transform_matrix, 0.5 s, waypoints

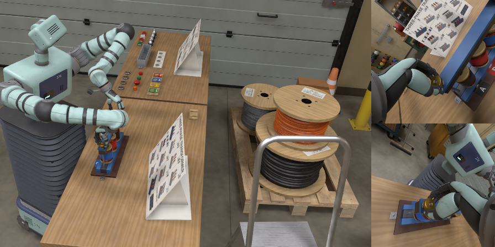R 535 -146 998, 1 0 -100, -98 18 -1, 23, tips 12 22 104, 21 57 105, 5 57 105. L 421 95 999, 0 0 -100, -98 -17 0, 23, tips 13 -20 105, 20 -56 106, 5 -56 105. Base. Camera 1469 -1170 2085, -37 73 -58, 87 49 6
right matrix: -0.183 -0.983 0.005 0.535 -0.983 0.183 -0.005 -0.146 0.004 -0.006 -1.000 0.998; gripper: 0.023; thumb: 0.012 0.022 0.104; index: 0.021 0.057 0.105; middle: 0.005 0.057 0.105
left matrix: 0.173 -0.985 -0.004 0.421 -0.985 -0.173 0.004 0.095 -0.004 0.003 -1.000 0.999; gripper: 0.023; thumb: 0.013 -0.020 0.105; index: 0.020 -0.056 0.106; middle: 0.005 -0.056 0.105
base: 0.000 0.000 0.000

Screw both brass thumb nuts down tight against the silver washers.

right matrix: -0.924 -0.382 -0.001 0.534 -0.382 0.924 -0.002 -0.147 0.002 -0.001 -1.000 0.998; gripper: 0.008; thumb: 0.014 0.038 0.099; index: 0.019 0.048 0.103; middle: 0.005 0.049 0.102
left matrix: -0.768 -0.640 -0.011 0.420 -0.640 0.768 0.003 0.096 0.006 0.010 -1.000 0.998; gripper: 0.007; thumb: 0.014 -0.039 0.100; index: 0.019 -0.046 0.103; middle: 0.005 -0.049 0.102
